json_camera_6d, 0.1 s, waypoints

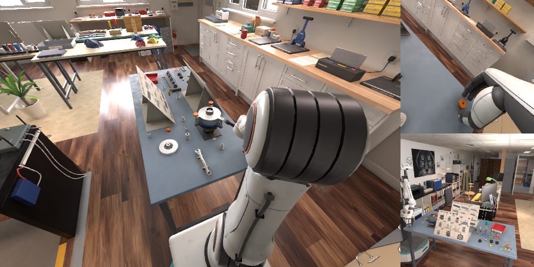R 272 89 839, 1 70 71, 80 -43 42, 38, tips 21 36 177, 34 96 178, 9 96 178, -14 57 94, -31 56 84. Base. Head -22 45. Camera 689, 0 -71 -71
{"arm": {"position": [0.272, 0.089, 0.839], "rotation": [-0.607, -0.562, 0.563, 0.795, -0.435, 0.423], "gripper": 0.038, "thumb": [0.021, 0.036, 0.177], "index": [0.034, 0.096, 0.178], "middle": [0.009, 0.096, 0.178], "ring": [-0.014, 0.057, 0.094], "little": [-0.031, 0.056, 0.084]}, "base": [0.000, 0.000, 0.000], "head": [-0.384, 0.782]}

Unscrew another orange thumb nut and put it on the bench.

{"arm": {"position": [0.254, 0.058, 0.822], "rotation": [-0.609, -0.559, 0.563, 0.793, -0.433, 0.428], "gripper": 0.039, "thumb": [0.021, 0.036, 0.177], "index": [0.033, 0.097, 0.178], "middle": [0.008, 0.097, 0.178], "ring": [-0.014, 0.058, 0.093], "little": [-0.030, 0.056, 0.083]}, "base": [0.000, 0.000, 0.000], "head": [-0.384, 0.782]}
